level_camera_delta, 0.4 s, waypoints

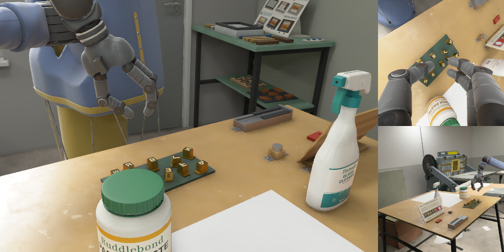R -112 279 714, 40 90 18, 91 -38 -13, 31, tips 0 -28 176, 15 26 178, -15 26 178. Base. Camera 456, 1 41 91, 100 -2 0

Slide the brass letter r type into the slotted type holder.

R491497512501542537501t500500500i500500500m500500500 B500500500
